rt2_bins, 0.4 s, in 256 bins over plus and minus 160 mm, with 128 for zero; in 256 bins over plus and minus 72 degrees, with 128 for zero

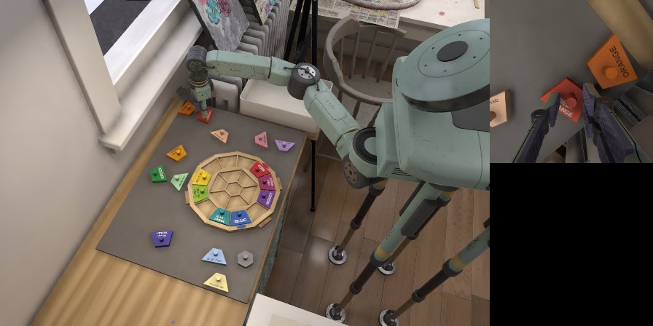R 802 -283 47, 0 0 -100, 56 -83 0, 31. Base. Camera 492 725 1172, 8 -57 -82, -99 -16 2

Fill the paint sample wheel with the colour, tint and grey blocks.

0 128 128 126 128 128 128 255 128 128 128
